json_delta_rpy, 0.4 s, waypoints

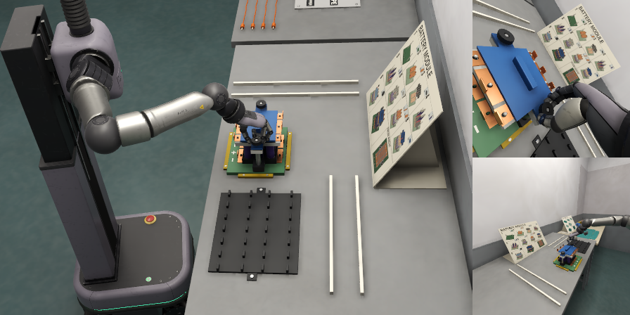R 499 -288 119, -2 0 -100, 99 10 -2, 21, tips 14 24 104, 20 57 105, 5 59 105, -8 34 50. Base. Camera 450 -1626 1263, -1 74 -67, 99 -8 -9

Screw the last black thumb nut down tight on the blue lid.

{"arm": {"position": {"x": 0.8, "y": -2.5, "z": 0.3}, "rotation": {"roll": -0.5, "pitch": -0.7, "yaw": -56.6}, "grip": 0.08, "thumb": {"thumb_x": 0.7, "thumb_y": 16.1, "thumb_z": -5.2}, "index": {"index_x": -2.0, "index_y": -11.0, "index_z": -3.2}, "middle": {"middle_x": -0.6, "middle_y": -11.3, "middle_z": -3.9}, "ring": {"ring_x": 0.0, "ring_y": 1.0, "ring_z": -2.8}}, "base": {"forward": -0.5, "left": -0.1, "turn_left": 0.0}}
